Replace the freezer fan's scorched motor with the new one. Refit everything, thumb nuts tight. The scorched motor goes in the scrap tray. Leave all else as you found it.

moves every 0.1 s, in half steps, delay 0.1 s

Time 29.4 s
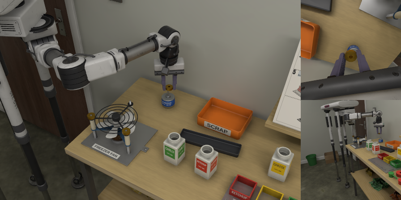C540 R509719528500600500400500505029e431661477

R562556528499606498500e554514539
R548572522499606498500e543526530
R530580512499604498500e529530519
R517582508501596497500e519530511
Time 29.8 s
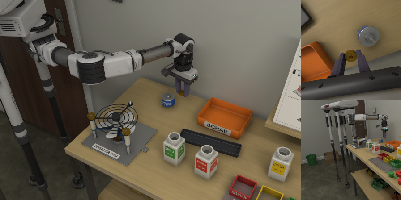C540 R521733534500600499434500575029e444663486

R508568503502574499500
R501550502500548500500
R500536500500522500500
R500524500500506500500
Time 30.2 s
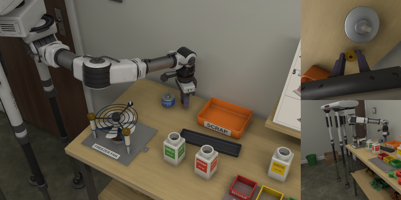C540 R523746535500600500476500597029e447670488

R500514500
hold
hold
R498506501500500500514
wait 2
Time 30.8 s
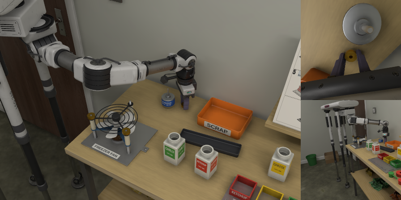C540 R523748535500600500477500597029e447671488

hold
hold
hold
hold
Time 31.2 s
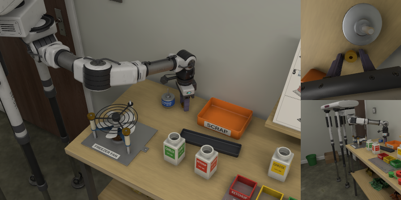C540 R523748535500600500478500597043e447672488

hold
R500476500500504500500
R497446499500514500500e492468497
R483420492500538500500e477446489
R465410483500560500500e465438481
R445418473500570500500e446438470
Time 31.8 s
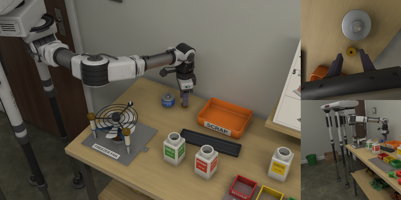C540 R521738534500600500492500600043e445665487

R427430464500572500500e429440463
R417444460500574500500e419452459
R409456457501574502500e411480452
R406466456501574502500e407492453
